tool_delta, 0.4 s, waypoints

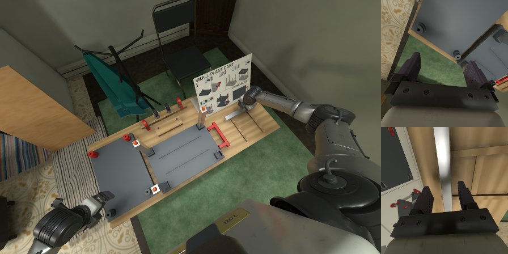R 356 774 446, 10 98 14, 57 6 -82, 55. L -359 606 -107, -2 100 8, 55 -6 83, 94. Base. Head -29 69. Camera 871, 0 93 36, 100 0 0

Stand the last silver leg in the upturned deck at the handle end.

R506505572491501510500 L500500500 B500500500
